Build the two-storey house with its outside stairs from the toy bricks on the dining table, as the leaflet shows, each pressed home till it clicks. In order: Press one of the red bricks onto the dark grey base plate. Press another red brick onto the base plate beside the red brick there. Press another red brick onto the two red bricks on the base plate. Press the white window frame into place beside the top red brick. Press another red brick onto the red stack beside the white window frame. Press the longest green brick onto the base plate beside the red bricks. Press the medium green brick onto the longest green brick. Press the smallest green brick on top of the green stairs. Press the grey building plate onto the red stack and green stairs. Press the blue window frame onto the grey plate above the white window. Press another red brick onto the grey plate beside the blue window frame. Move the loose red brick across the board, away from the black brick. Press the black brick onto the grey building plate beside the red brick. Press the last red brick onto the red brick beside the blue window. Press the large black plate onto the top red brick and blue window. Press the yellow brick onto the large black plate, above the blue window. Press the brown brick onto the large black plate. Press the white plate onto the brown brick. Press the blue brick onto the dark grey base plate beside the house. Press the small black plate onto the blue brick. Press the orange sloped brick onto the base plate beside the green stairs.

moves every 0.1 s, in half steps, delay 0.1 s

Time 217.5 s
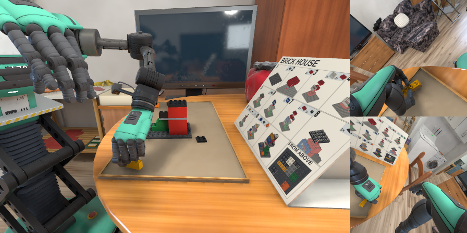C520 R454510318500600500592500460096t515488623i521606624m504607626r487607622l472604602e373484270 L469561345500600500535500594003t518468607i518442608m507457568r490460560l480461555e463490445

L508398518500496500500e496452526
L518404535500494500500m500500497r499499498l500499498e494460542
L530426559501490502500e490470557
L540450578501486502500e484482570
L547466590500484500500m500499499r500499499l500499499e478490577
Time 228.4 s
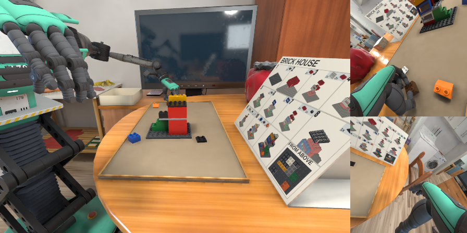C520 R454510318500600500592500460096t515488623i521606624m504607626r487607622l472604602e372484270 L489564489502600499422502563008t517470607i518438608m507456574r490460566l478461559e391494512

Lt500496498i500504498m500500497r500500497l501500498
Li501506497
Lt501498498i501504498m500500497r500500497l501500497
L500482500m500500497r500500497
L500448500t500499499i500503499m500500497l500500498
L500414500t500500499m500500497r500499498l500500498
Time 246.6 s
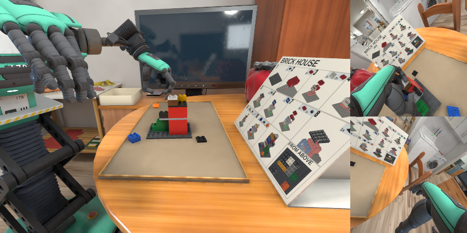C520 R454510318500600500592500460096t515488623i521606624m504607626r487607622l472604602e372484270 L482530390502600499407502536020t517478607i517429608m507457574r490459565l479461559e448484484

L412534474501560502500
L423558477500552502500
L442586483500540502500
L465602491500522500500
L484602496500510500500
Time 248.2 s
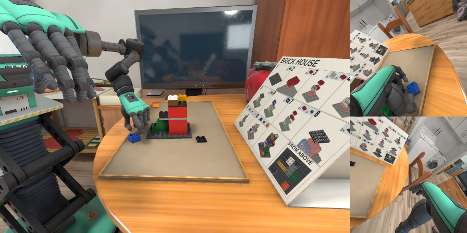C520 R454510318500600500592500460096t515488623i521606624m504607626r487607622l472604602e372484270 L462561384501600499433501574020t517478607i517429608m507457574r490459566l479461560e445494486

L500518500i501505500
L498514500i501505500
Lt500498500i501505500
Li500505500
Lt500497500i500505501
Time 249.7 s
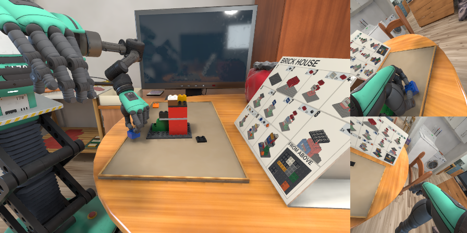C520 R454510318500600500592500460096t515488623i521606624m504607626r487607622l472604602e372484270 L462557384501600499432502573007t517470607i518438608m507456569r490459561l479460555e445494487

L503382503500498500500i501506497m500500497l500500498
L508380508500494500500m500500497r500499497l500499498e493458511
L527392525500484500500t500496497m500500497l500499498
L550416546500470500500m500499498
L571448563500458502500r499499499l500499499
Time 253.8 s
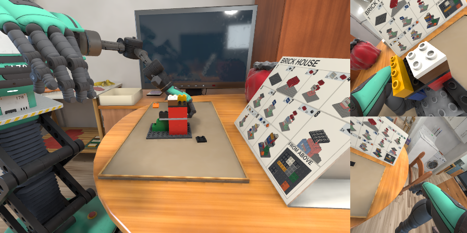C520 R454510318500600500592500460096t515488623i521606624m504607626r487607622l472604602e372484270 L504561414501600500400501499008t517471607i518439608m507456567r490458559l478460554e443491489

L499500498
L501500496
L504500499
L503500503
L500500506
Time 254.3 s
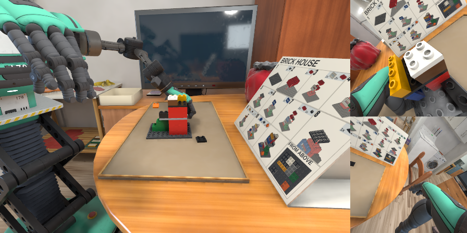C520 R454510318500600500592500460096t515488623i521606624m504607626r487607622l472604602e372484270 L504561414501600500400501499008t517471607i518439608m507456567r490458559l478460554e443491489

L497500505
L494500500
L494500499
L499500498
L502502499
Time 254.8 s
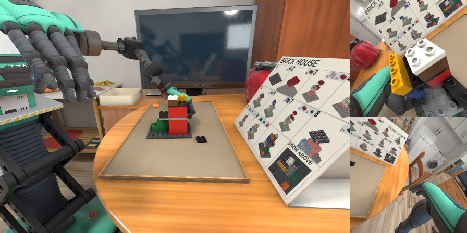C520 R454510318500600500592500460096t515488623i521606624m504607626r487607622l472604602e372484270 L503561414501600500400501499008t517471607i518439607m507456567r490458559l478460554e443491489

L504508499501500502500
L502516500t501498499m500500501r500500501
L500522500i500503499
L500528502500500502500i500504499m500500499r500500499
Lt501497499i501505499m500500498r500499498l501499499
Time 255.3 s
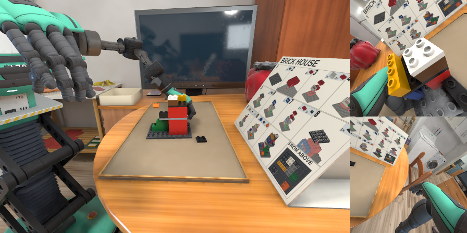C520 R454510319500600500592500460096t515488623i521606624m504607626r487607622l472604602e372484270 L504562414500600500400500499008t517470606i518438607m507456567r490458560l478460554e443492489

L502524500501500504500m500500497r500499497l501499498
Lt501496499i501506499
Lm500499498r500499498l500499498
hold
L500518500t500498499i500503499
L500510500502500500500t501500500i501500500m500501501r500501501l500501501
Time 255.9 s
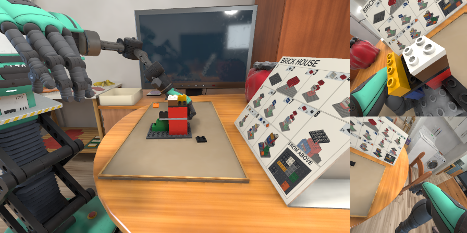C520 R453510319500600500592500460096t515488623i521606624m504607626r487607622l472604602e372484270 L504562414500600500400500499008t517470606i518438606m507455564r490457557l478458551e443492489

L500502500500500498500t500501500i500499500
L500492500t500503500i500498500
L500488498t500503500
Lt499505501i499495501m500500502r500500502l501500502
Lt500505501i499494501m500500506l500500503
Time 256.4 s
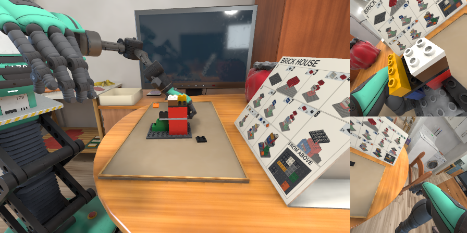C520 R454510318500600500592500460096t515488623i521606624m504607626r487607622l472604602e372484270 L504562414500600500400500499010t517472606i518436606m507456565r490458558l478459552e443492489

Lm500500506r500503504l500501503
Lm500500506r500502504l500500503
Ll500500502
Lm500500503r500500502l500500502
L500492500i500499501r500500502
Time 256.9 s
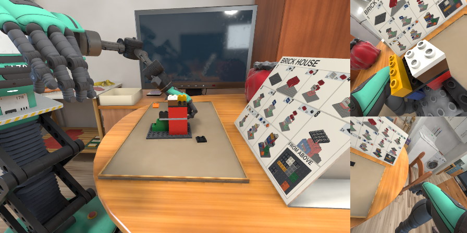C520 R454510318500600500592500460096t515488623i521606624m504607626r487607622l472604602e372484270 L504561414500600500400500499019t517477607i517430607m507456573r490460563l478459556e443492489

L500480500r500500502l500500501
L500458500i500499500r500500502l501500501
L500434500e496478507
L500410498500504500500e497470505
L503394495502508500500l500501501
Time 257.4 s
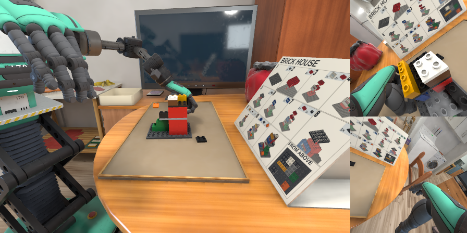C520 R454510318500600500592500460096t515488623i521606624m504607626r487607622l472604602e372484270 L504555414500600500400500499019t517477607i517429608m507456574r490460565l478460558e442489490

L508394484500520500500
L514410470500540502500
L519438459500554502500
L522468454500562500500
L525490451500564500500
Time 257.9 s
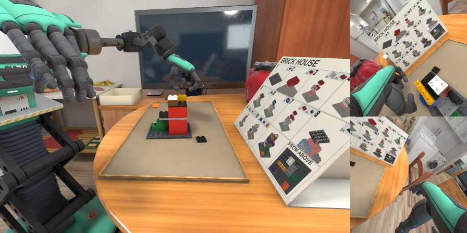C520 R454510319500600500592500460096t515488623i521606624m504607626r487607622l472604602e372484270 L506531409500600500403500523019t517477607i517429607m507456574r490460566l478461559e442484490

L524498453498564500500
L524500453498564500500
L522502454498564500500
L522502452498564500500e528500462
L522502452498564500500
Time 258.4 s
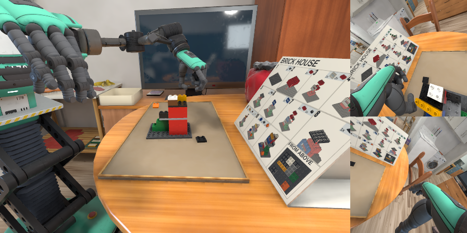C520 R454510319500600500592500460096t515488623i521606624m504607626r487607622l472604602e373484270 L512529397500600500430500571019t517477607i517429607m507456574r490460566l478461559e448485484

L524506453498564500500
L522520452498564500500
L521548458498556500500
L517582467498546500500
L509606480498530500500
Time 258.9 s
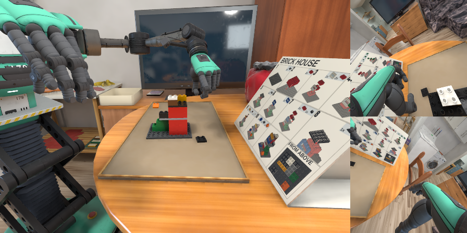C520 R454510318500600500592500460096t515488623i521606624m504607626r487607622l472604602e372484270 L518533385500600499476501597019t517477607i517429607m507456574r490460566l478461559e457488469

L504614491500514498500e505542472
L500602500500504498500e500534485
L500584502e496532491
L498558501e498524493
L500534500
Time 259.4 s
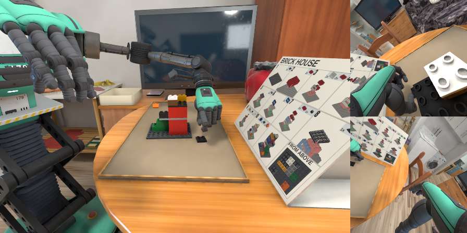C520 R454510319500600500592500460096t515488623i521606624m504607626r487607622l472604602e372484270 L519559382499600499490501600019t517477607i517429607m507456574r490460566l478461559e458498461

L500514500
L500506500
hold
L500500500
hold
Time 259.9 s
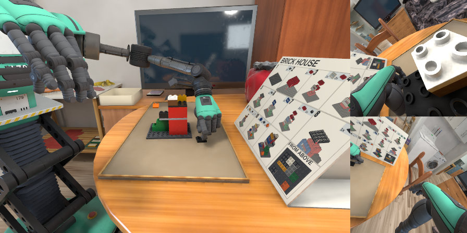C520 R454510318500600500592500460096t515488623i521606624m504607626r487607622l472604602e372484270 L519564382500600499490501599019t517477607i517429607m507456574r490460566l478461559e458500460

hold
L500490502500498500500
L500484502
L500490502
L500502502
L500508502
L500506500
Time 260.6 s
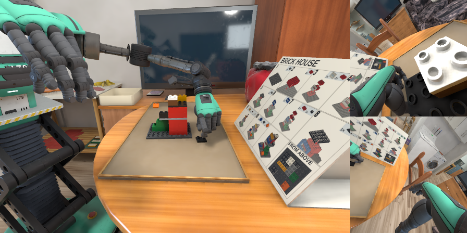C520 R454510318500600500592500460096t515488623i521606624m504607626r487607622l472604602e372484270 L519562382500600499489501599019t517477607i517429607m507456574r490460566l478461559e458500461

hold
hold
hold
L500492498499500498500
L501488496
L501492496
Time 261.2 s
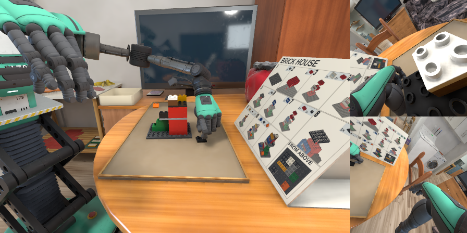C520 R454510318500600500592500460096t515488623i521606624m504607626r487607622l472604602e372484270 L519563382500600499489501599019t517477607i517429607m507456574r490460566l478461559e458500461

L500502498
L500508500
L500506500
hold
L500500500
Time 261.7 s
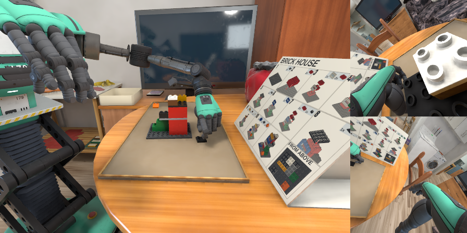C520 R454510318500600500592500460096t515488623i521606624m504607626r487607622l472604602e372484270 L520563382501600498489502599019t517477607i517429607m507456574r490460566l478461559e458500461

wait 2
L498494500500502502500
L498490500
L500494500
L500502502
L500506500
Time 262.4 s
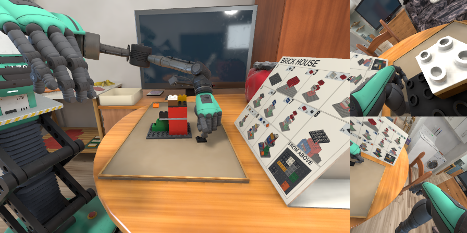C520 R454510318500600500592500460096t515488623i521606624m504607626r487607622l472604602e372484270 L520562382500600498490502599019t517477607i517429607m507456574r490460566l478461559e458500461

L500506500
hold
hold
hold
L498492500502500500500
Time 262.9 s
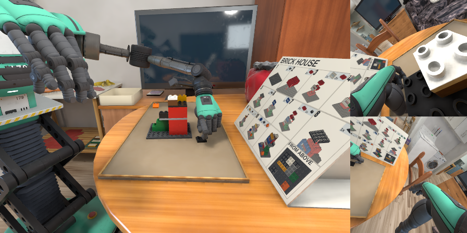C520 R454510318500600500592500460096t515488623i521606624m504607626r487607622l472604602e372484270 L520563382500600498490502599019t517477607i517429607m507456574r490460566l478461559e458501460

L498488500
L500492500
L500502500
L500506500
L500506500
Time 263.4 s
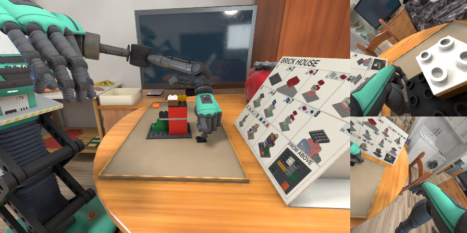C520 R454510318500600500592500460096t515488623i521606624m504607626r487607622l472604602e372484270 L519563382500600499490501599019t517477607i517429607m507456574r490460566l478461559e458500460

hold
L498502500
hold
hold
hold
L499492504
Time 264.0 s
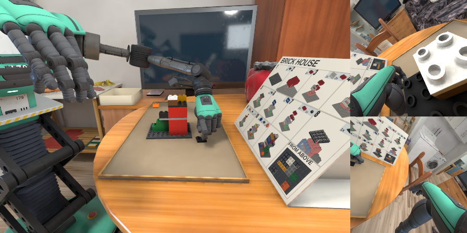C520 R454510318500600500592500460096t515488623i521606624m504607626r487607622l472604602e372484270 L519564382500600499490501599019t517477607i517429607m507456574r490460566l478461559e458501460

L499486506500498498500
L501492504
L500502502
L500508502
L500506500
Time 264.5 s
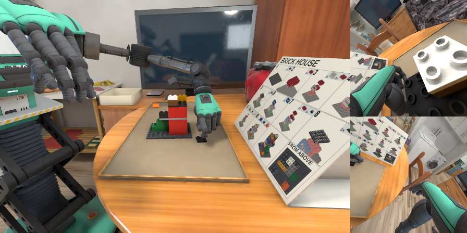C520 R454510319500600500592500460096t515488623i521606624m504607626r487607622l472604602e372484270 L519562382501600499489501599019t517477607i517429607m507456574r490460566l478461559e458500461

hold
hold
hold
L498494501498500501500
L498490501
L500494500
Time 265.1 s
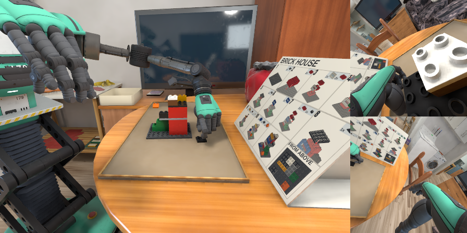C520 R454510318500600500592500460096t515488623i521606624m504607626r487607622l472604602e372484270 L519563382500600498489502599019t517477607i517429607m507456574r490460566l478461559e458501461

L500502498
L500506500
L498506500
hold
L498502500
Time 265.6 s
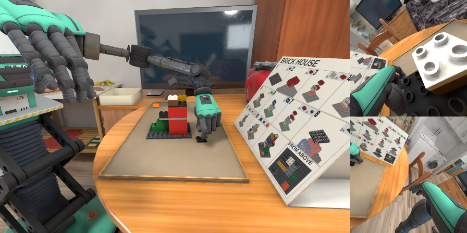C520 R454510318500600500592500460096t515488623i521606624m504607626r487607622l472604602e372484270 L519563382500600498489502599019t517477607i517429607m507456574r490460566l478461559e458501461

hold
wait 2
L502492500
L502486500502498500500e501486502
L502490500
L500502500
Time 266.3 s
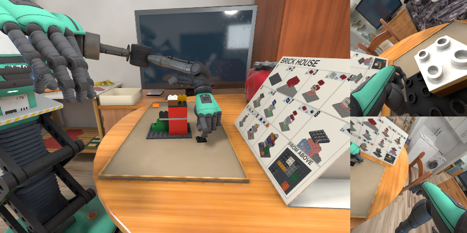C520 R454510318500600500592500460096t515488623i521606624m504607626r487607622l472604602e372484270 L519562382500600498488502599019t517477607i517429607m507456574r490460566l478461559e458500461

L500508500
L500506500
hold
hold
L498500500
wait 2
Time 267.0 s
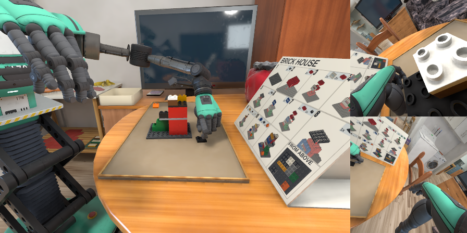C520 R454510318500600500592500460096t515488623i521606624m504607626r487607622l472604602e373484270 L519563382500600499488501599019t517477607i517429607m507456574r490460566l478461559e458500461

hold
L502492500498502508500
L502488499498502518500
L503490497497502522500
L503496497497502520500
L500502498
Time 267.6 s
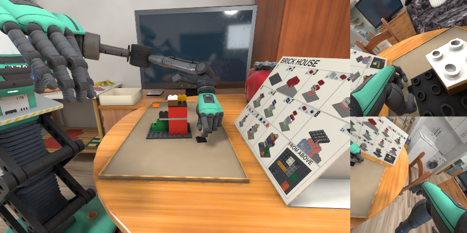C520 R454510319500600500592500460096t515488623i521606624m504607626r487607622l472604602e373484270 L519562382492600497489502599019t517477607i517429607m507456574r490460566l478461559e459500457

L500506500
L500508502
L500506500
hold
hold
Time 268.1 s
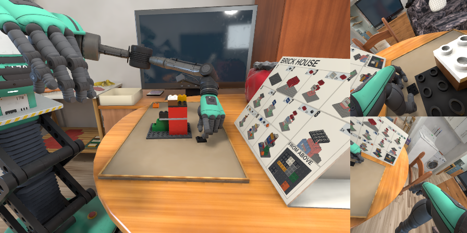C520 R454510319500600500592500460096t515488623i521606624m504607626r487607622l472604602e373484270 L520563382485599496490502599019t517477607i517429607m507456574r490460566l478461559e460502454

hold
L497510503500500502500t500497500i500503500
L497518503501498502500t500495500i500505500
L497520503
L500514500i500505500
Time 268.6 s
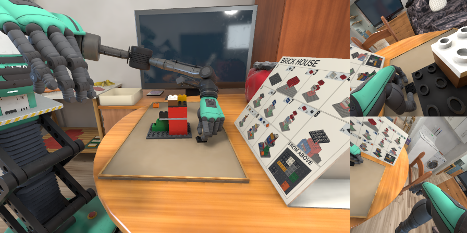C520 R454510318500600500592500460096t515488623i521606624m504607626r487607622l472604602e372484270 L519566382484599497489502599014t517474607i517432608m507456574r490460566l478461559e459503453

L500508500i500505500
Lt501498499i501505500
Lt501497500i501505500
Lt500497500i500505500
Lt500501500i500501500
Lt500498499i501503498m500500499r500499499l501500499
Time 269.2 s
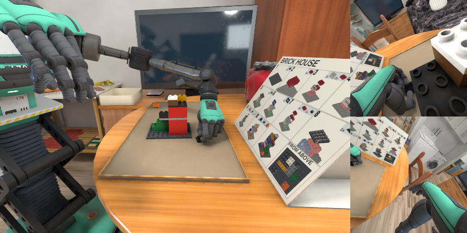C520 R454510318500600500592500460096t515488623i521606624m504607626r487607622l472604602e372484270 L519567382484599497489501599008t518471606i518438608m507456574r490460566l478461559e459503453

L500502502t500495498i501505497m500500497r500500497l501500497
hold
Lt500495498i501507497m500500497r500500497l501500497
L500482500m500500497r500500497
L500450500m500500497r500500497l500500498
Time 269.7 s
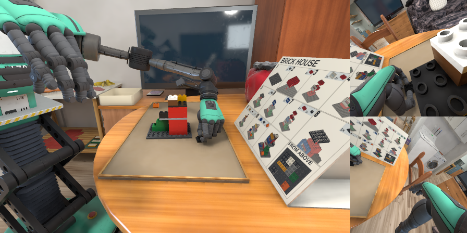C520 R454510319500600500592500460096t515488623i521606624m504607626r487607622l472604602e373484270 L519567382484599497489501599007t517470606i518438608m507456571r490460563l479461556e459503453

L500414500m500500497r500500497l500500498e505460520
L500392500t501498498i501504498m500500497l500499498e505450520
L500382502500498500500t500498499r499499499e503448519
L499382504500496502500r499498500l500499500
L494390515500484502500m500500501l500500501
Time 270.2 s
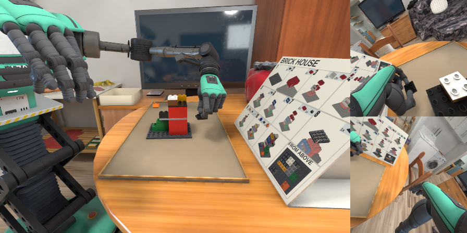C520 R454510318500600500592500460096t515488623i521606624m504607626r487607622l472604602e372484270 L519547382485599497488501599007t518470607i518438608m507456566r490460559l479460553e460494457

L486404530500466500500r500499501
L481430545500450500500t500498498
L477460550500442500500t500497498i501505498
L475486551500438502500m500500499r500499499e454480585
L475496551500436502500t500496497i501506497m500499498r500499498l500499499
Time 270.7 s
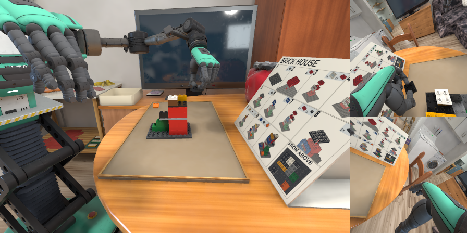C520 R454510319500600500592500460096t515488623i521606624m504607626r487607622l472604602e372484270 L515526391487599492453502588007t518470607i518438608m507456567r490459560l478460554e454486474

L475498551500436502500m500499497r500499497l500499498
L475498551500438502500t500495497i501507496
L475500551500438500500m500500498r500499498l500499498
L477498552500438500500
L475504551500438500500i501507497
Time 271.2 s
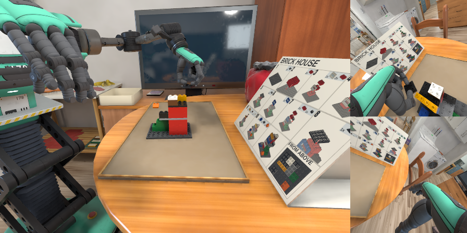C520 R454510318500600500592500460096t515488623i521606624m504607626r487607622l472604602e372484270 L509526404493599485414502551007t518469607i518438608m507455564r490457557l478458551e442484491

L475512551502438500500
L476538547501442502500
L480570540500450502500
L487598528500464500500
L494608515502480500500t499497498i501506497
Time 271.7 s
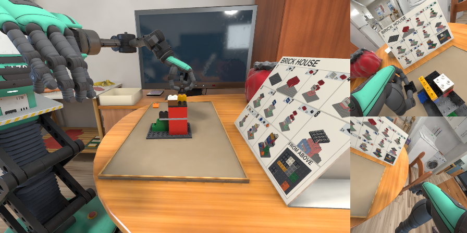C520 R454510318500600500592500460096t515488623i521606624m504607626r487607622l472604602e372484270 L504533415500599483400502509007t518469607i518438609m507455563r490457556l478458551e434485498

L497602505t499499499i501504498m500500501r500501501l501501501
L498584501m500500503r500501502l501501502
L498556500t500498499i501505498r500501502l501501502
L500530500
L500514500i501504498m500501501r500500501l500501501
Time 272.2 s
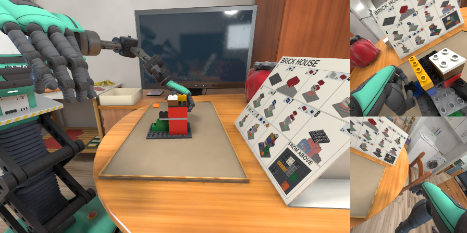C520 R454510318500600500592500460096t515488623i521606624m504607626r487607622l472604602e372484270 L503556417501599484400501500007t518470607i518438609m507455566r490458558l479459553e435489497

L500506500m500501501r500500501
L500504500t499498498l500500501
L500502500
hold
hold
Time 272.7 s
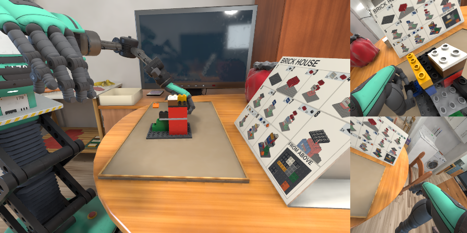C520 R454510318500600500592500460096t515488623i521606624m504607626r487607622l472604602e372484270 L503558417501599484400501500007t518470607i518438609m507456567r490458559l478460554e436490496

hold
L500502492498502501500e505494497
L501506482497506503500
L502508484
L500510494
hold
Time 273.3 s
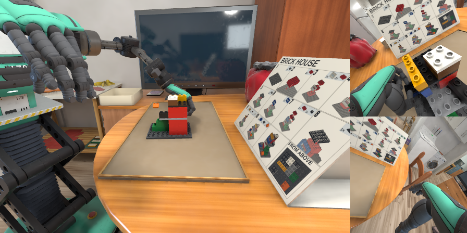C520 R454510318500600500592500460096t515488623i521606624m504607626r487607622l472604602e372484270 L503559414499598483400500502007t518470607i518438609m507456567r490458559l478460554e437489495

hold
L498500500m500500501r500501501
L500500498i501505497
L502500499i500505498
L504500501
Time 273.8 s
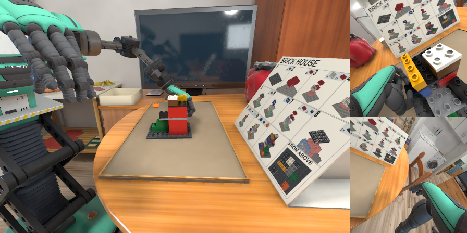C520 R454510318500600500592500460096t515488623i521606624m504607626r487607622l472604602e373484270 L503559414499598483400500502007t518469607i518438608m507456568r490459560l478460554e438489495

L501500502i501505498m500500499r500499499
L499502506t500497498i501506497l500500499
L495502503m500499498r499499498
L494502500m500499498l500499499
L498502500r500500498l500499499
